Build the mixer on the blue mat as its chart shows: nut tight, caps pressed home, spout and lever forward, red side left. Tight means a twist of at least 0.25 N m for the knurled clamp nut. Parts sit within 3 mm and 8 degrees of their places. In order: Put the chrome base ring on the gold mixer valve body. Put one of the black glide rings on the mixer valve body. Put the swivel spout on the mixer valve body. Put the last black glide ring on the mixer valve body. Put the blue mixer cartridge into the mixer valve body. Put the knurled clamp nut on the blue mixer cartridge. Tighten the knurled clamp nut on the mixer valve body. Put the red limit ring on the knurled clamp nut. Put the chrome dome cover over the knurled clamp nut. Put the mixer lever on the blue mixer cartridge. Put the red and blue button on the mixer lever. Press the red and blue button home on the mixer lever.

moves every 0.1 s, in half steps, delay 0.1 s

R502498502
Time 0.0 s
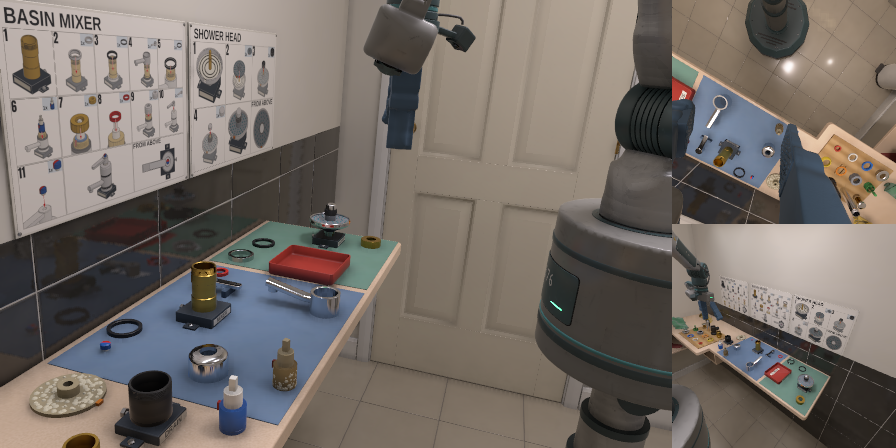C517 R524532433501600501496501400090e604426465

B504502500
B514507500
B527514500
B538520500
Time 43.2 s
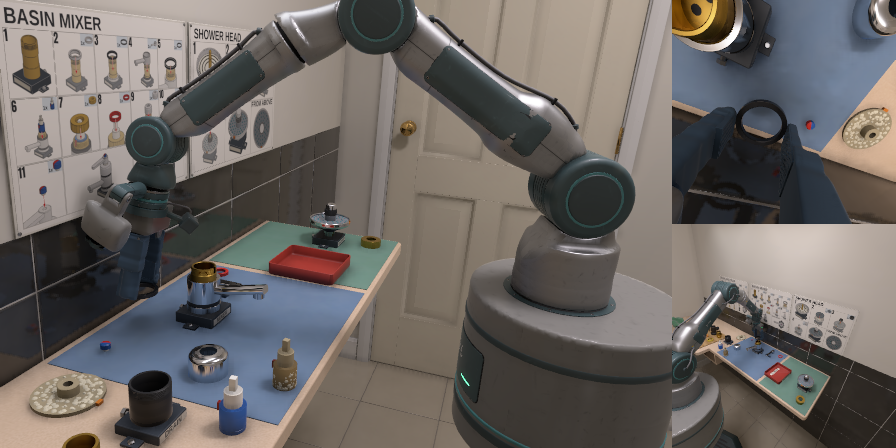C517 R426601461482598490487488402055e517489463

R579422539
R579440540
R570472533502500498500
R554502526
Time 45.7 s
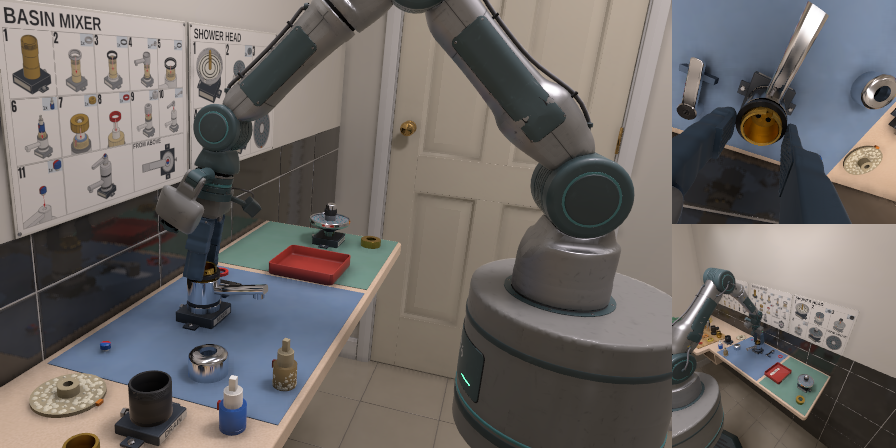C517 R448600472483598492488490401055e530473469

hold
hold
R502498500
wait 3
R502498500500500500510
hold
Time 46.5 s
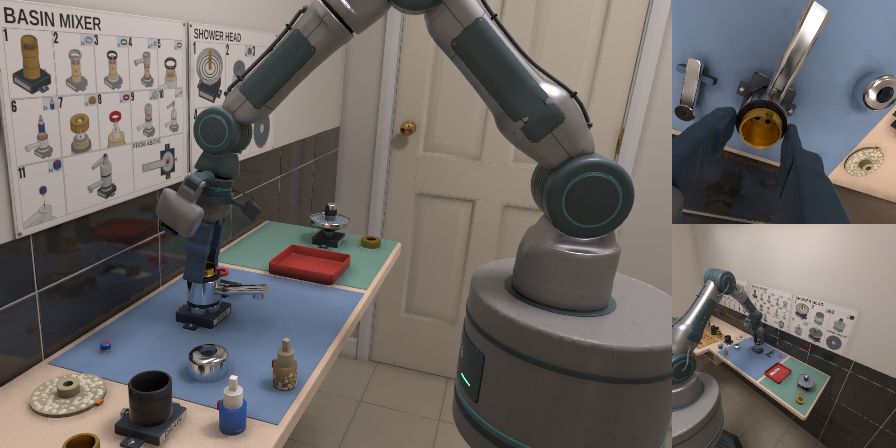C517 R448600472483598492488490401055e530473469

hold
hold
R502496500
R501494496
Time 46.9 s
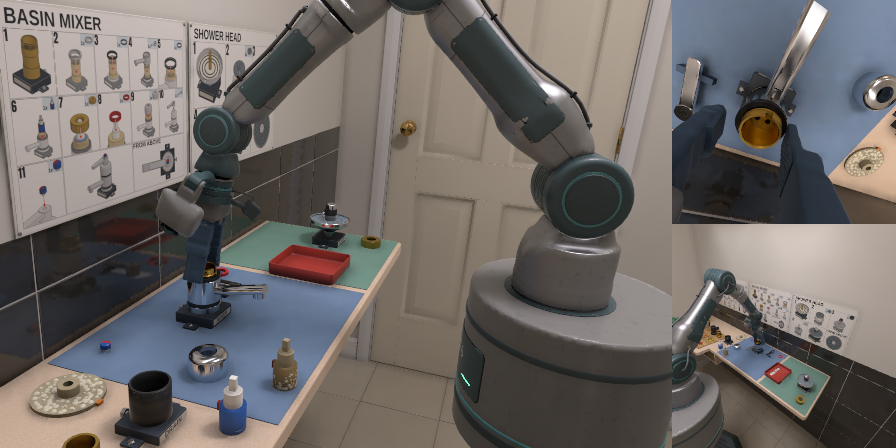C517 R448600472483598492488489401065e530473469

R503482491500502500500
R504462491500506500500
R507444484500514500500
R514432471502530498500
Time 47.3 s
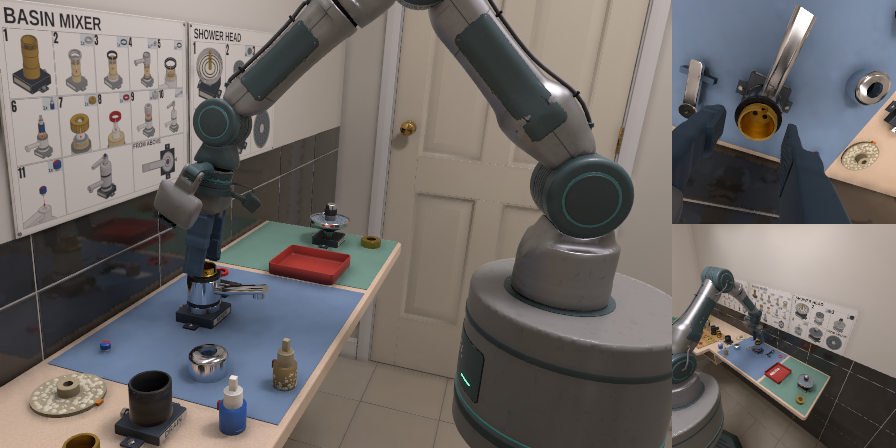C517 R448595470483598492484489402065e532471468

R520434454501546496497
R524446442501558496500
R528462437500566494500
R530476433499568494494
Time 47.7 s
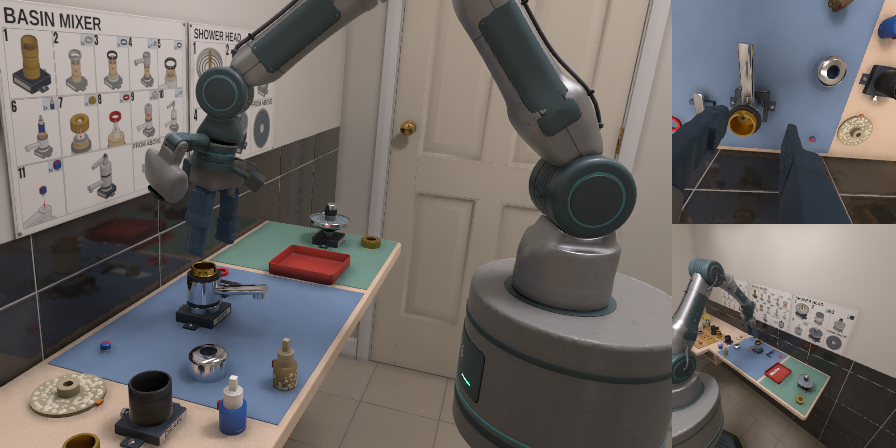C517 R453582459485599500445492417062e541464460

R531486433498570494487
R531492433497570494500
R531496432497572495494
R529500431494572494500
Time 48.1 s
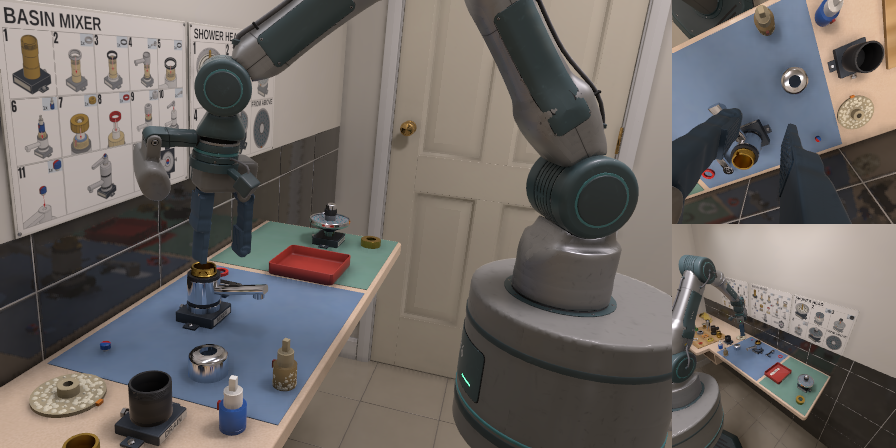C517 R459581446490599505414494450045e543462454

R529506432494570495495
R530510432495570496500
R530514432494570497500
R531518433492570496500
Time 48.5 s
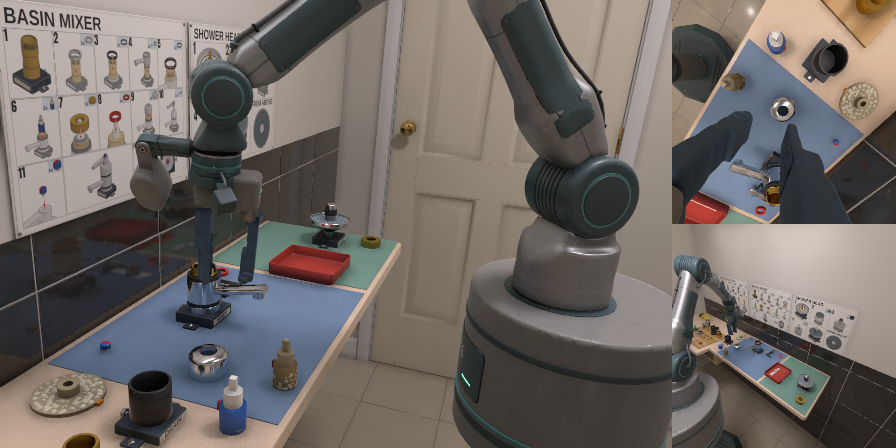C517 R464583431496600506400496500038e543463447

R531524433492570497500
R529528435493568497500
R526532436493564498497
R523540444494558501500
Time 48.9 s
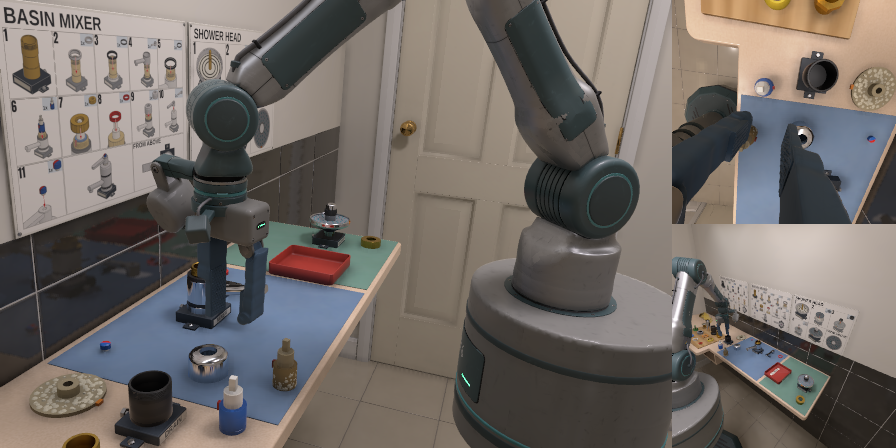C517 R471589415500600503416499554038e542466439

R519544456496548500500
R514540473496530501500
R507530487497514500500
hold
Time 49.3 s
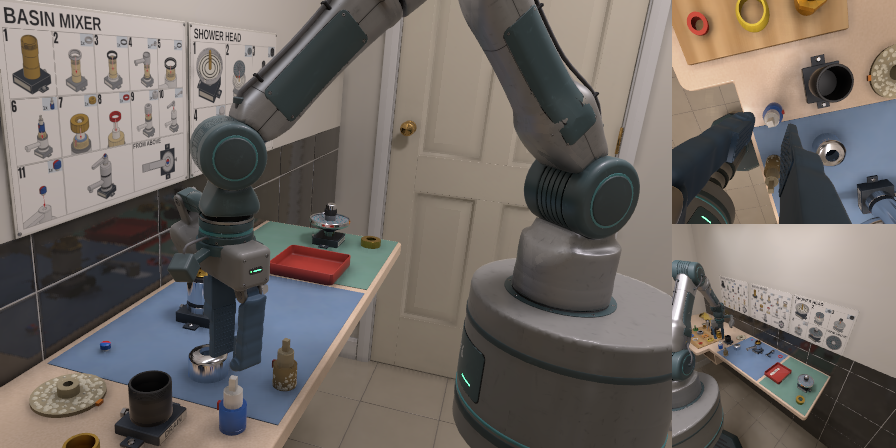C517 R473598408500600501431499573035e540469435

hold
R501496501499500501500
hold
hold
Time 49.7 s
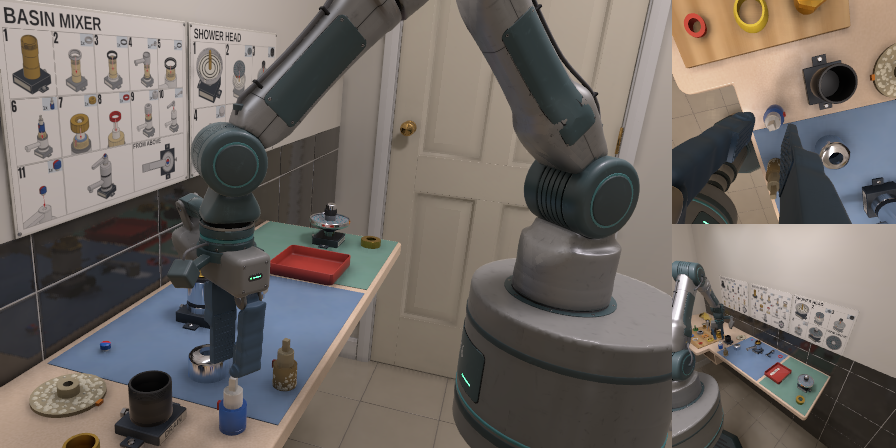C517 R474599408500600500432500573035e539470435

hold
hold
R503498503
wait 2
R504512504
R507530504
R506544503
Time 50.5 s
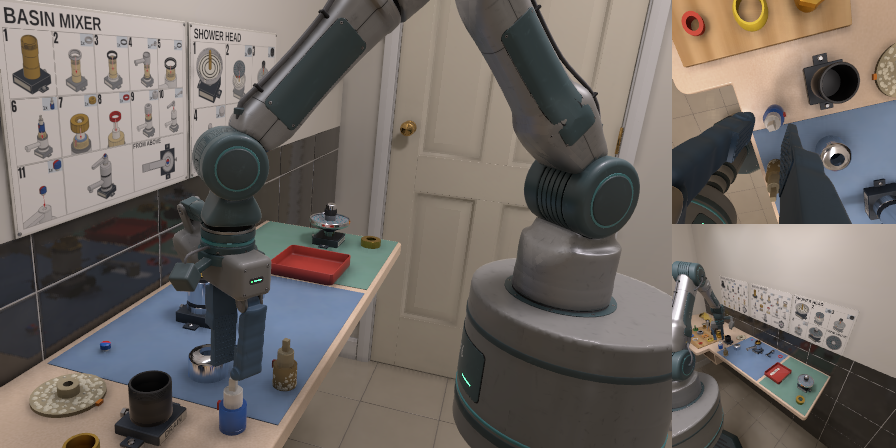C517 R474601408500600500432500573035e538470435

R504546501
R503538503
R503524503500500500494
R504514498
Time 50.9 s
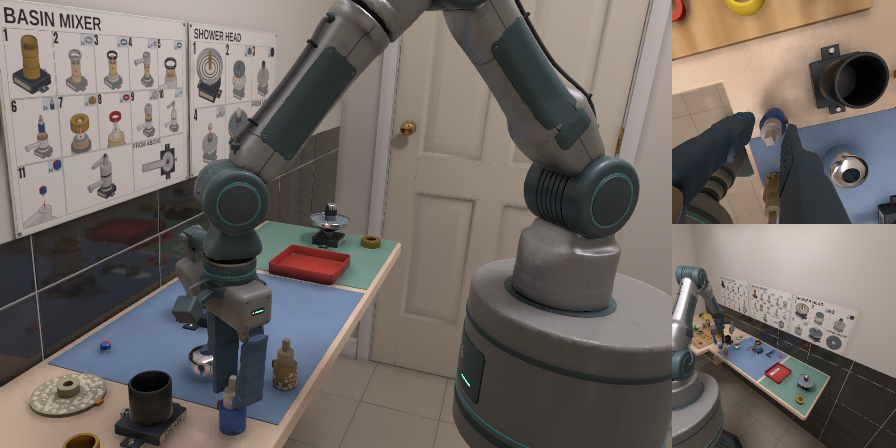C517 R474610408500600500432500573035e534474433

R507506495
hold
R503498500
hold
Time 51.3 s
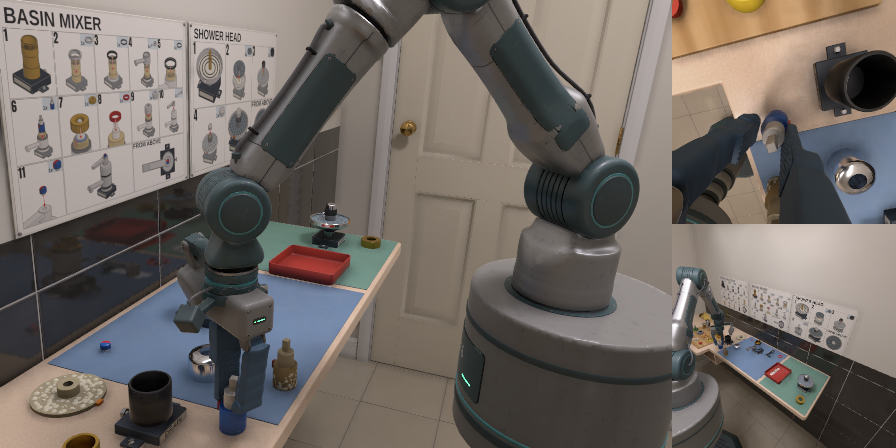C517 R475612408500600500432500573029e533475432

R501498501500500500489
hold
hold
hold
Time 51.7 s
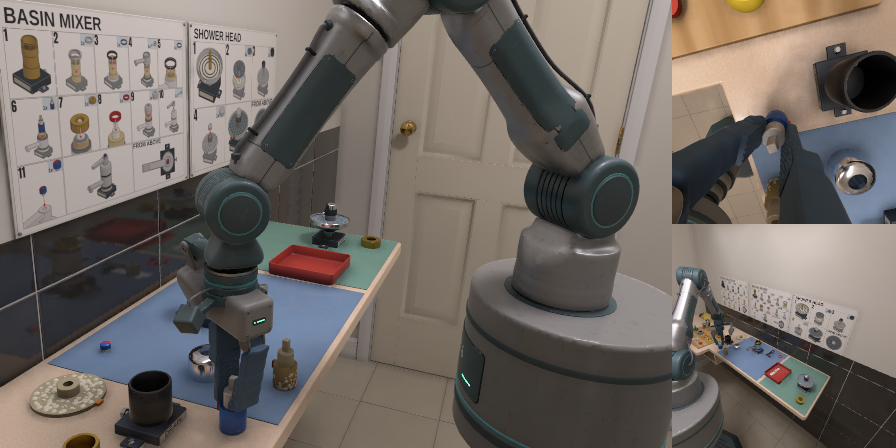C517 R475612408500600501432500573023e533476432

R503496503499500501494
hold
hold
R501498501
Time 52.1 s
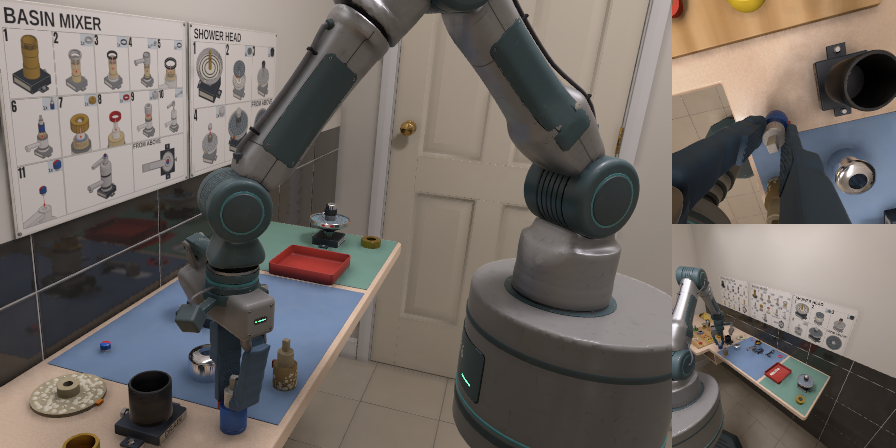C517 R475612408500600500432500573023e534475432

hold
R501492501
R501482501
R500468506500496500500
R498456514500486500500
R494450527500468500500
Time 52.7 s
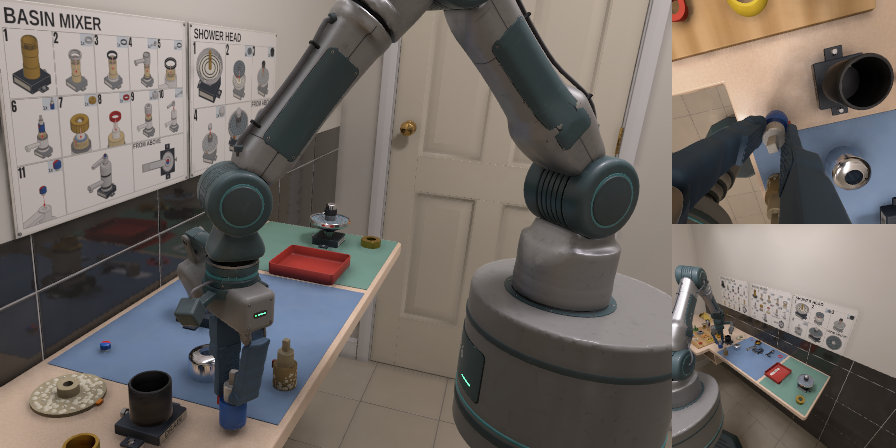C517 R475609408500600500431500573022e535474433

R488448542500448500500
R486452554502436499500
R483456560502428499500
R482462563500426500500
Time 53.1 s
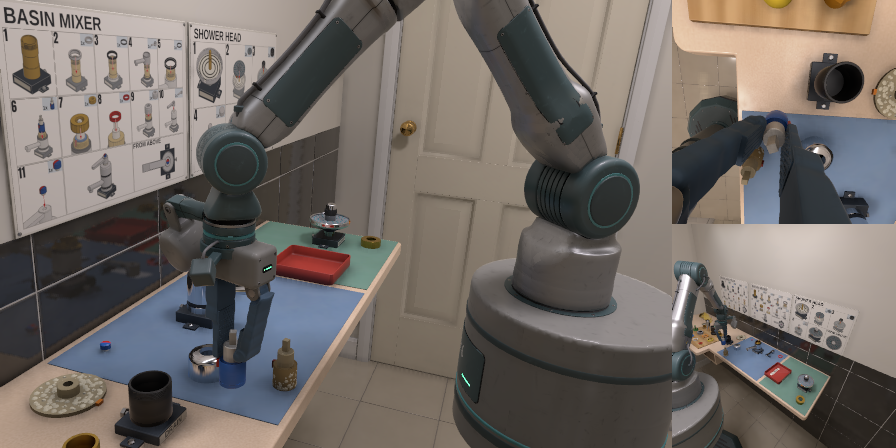C517 R472598417500600500408500539022e539468441

R481464563501424502500
R484468564502422502500
R483470563502422500500
R482472563500424500500
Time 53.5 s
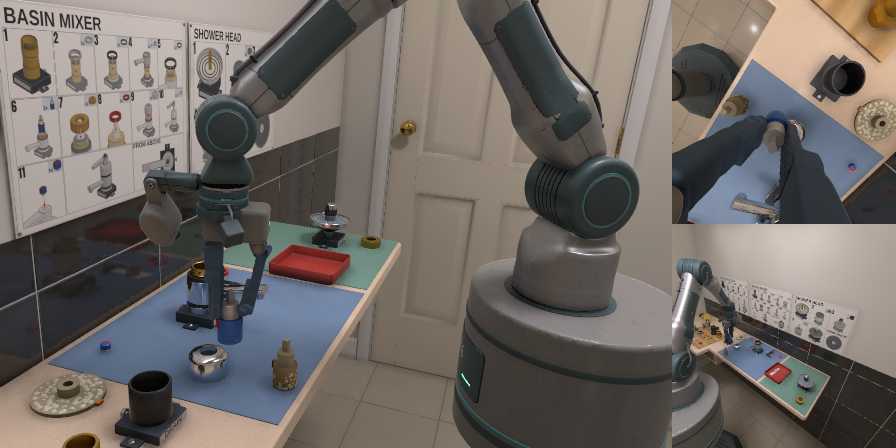C517 R468592429500600500400500490023e540466446

R482476564500422500500
R483476564502422501500
R481478563502422501500
R481478562502422501500
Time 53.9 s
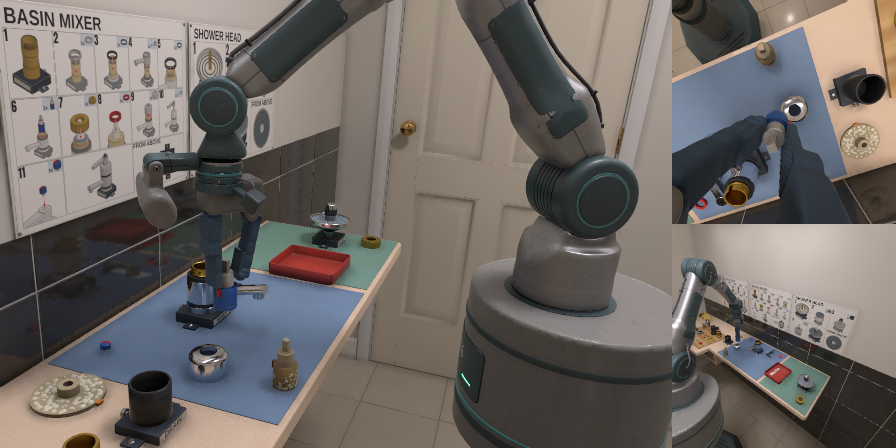C517 R464587442500600500422500438023e540465453

R482480563501422501500
R483482563501422502500
R483484564502420499500
R481486565502420499500
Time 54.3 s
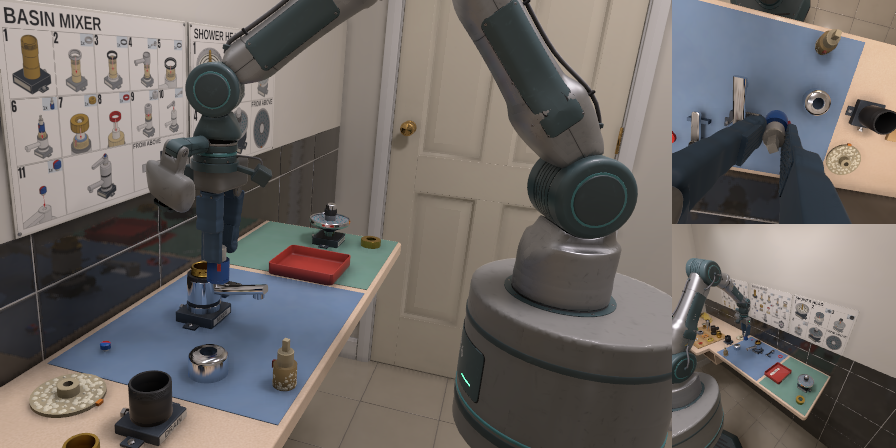C517 R459583457500600499476499403023e539465460

R482490564502420500500
R483494560502424500500
R484498556502428500500
R487504546502442501500
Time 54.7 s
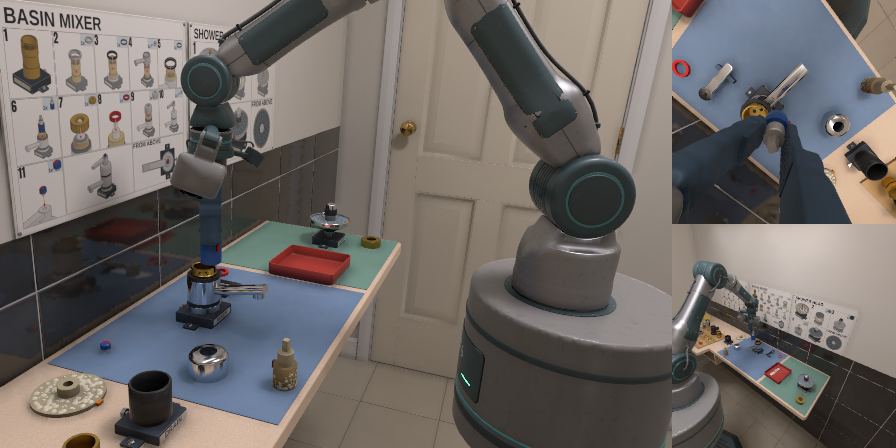C517 R455581470500600500533500406022e536467466

R491512531500460500500
R498512517500478500500
R500506507502490501500
hold
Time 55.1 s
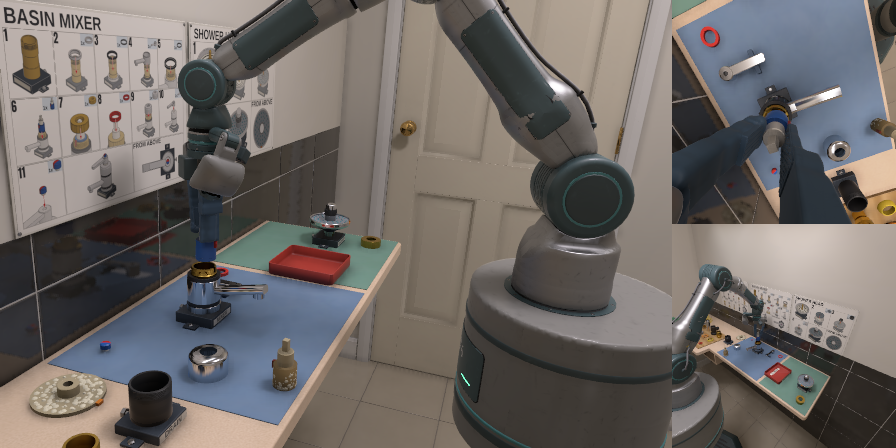C517 R453584477501600500556499417023e534469468

hold
hold
hold
R502498497
hold
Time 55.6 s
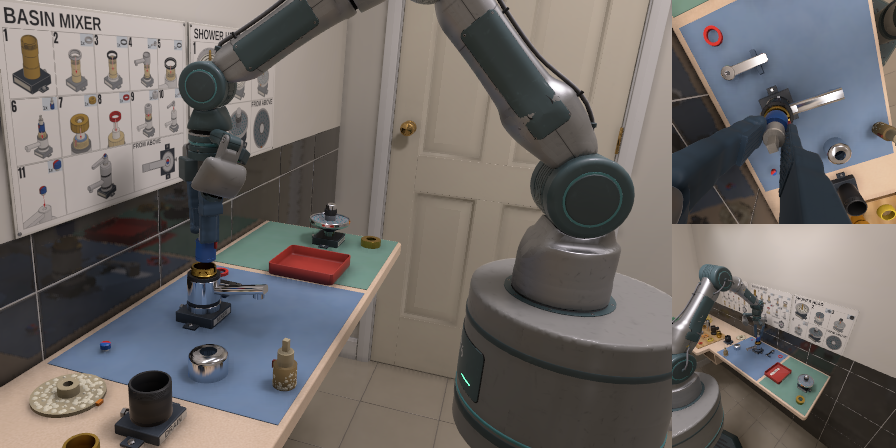C517 R453584476500600500557500418022e534469468

hold
hold
R501498498499502502500
R501502498499504502500
R501504498500506500500
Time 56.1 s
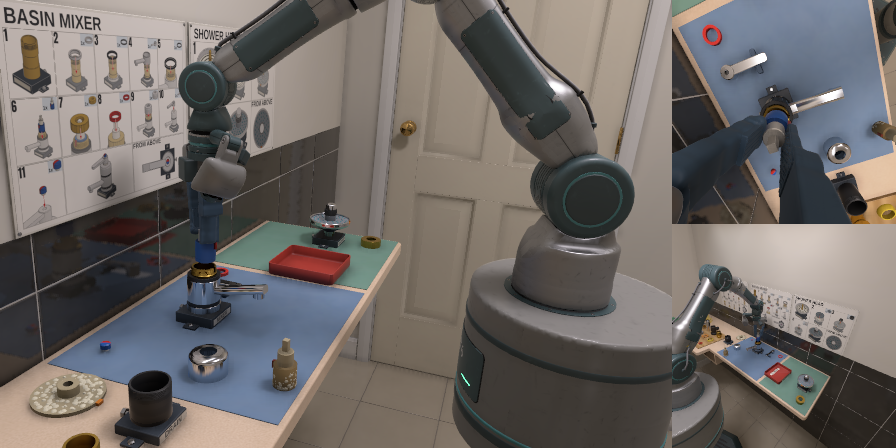C517 R453584476500600500556500417022e534469468

R503504499500506500500
R500502500500506500500
R500502500500508500500
R501502498500508500500
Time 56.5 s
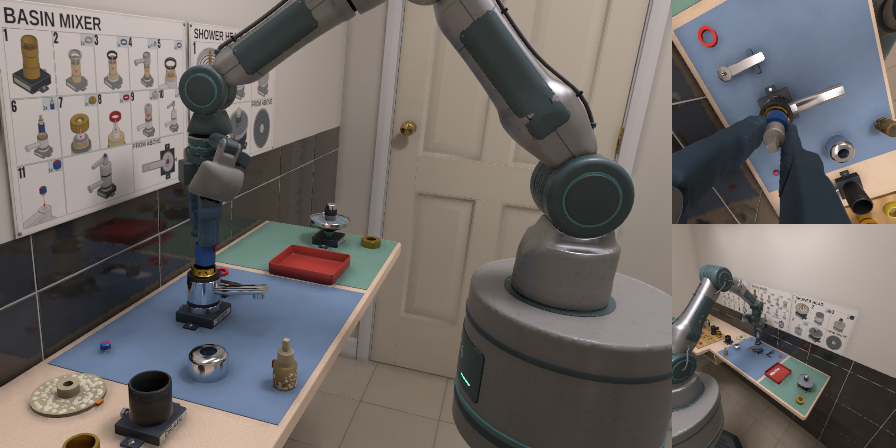C517 R453585476500600500552500415022e533470468

R501502498499508502500
R503502499499506502500
R502502501497506501500
R500504500500506500500
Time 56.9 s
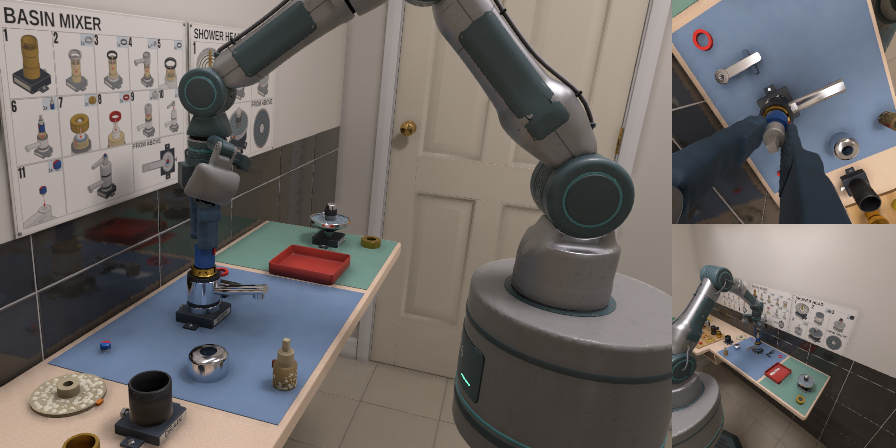C517 R453587476500600499548500412022e533470468

R500508500
R503510499500500500500
R503508499
R503508499
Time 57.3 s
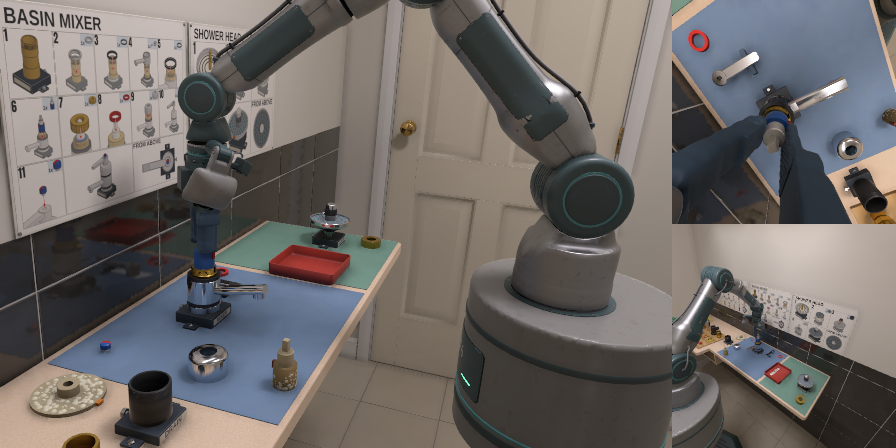C517 R453589476499600499546499411022e532471468

R503510499
R503508499
R504508502
R504508502
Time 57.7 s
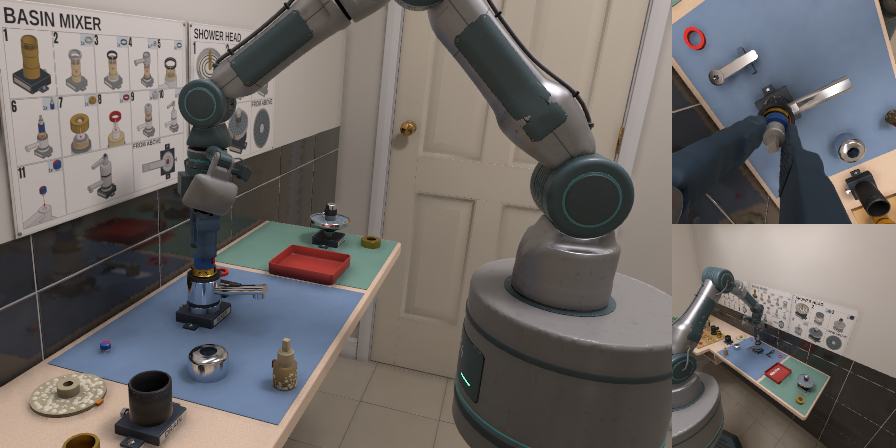C517 R453591476499600499546499411022e531472468

R503508499
R503508499
R503508499
R504514500
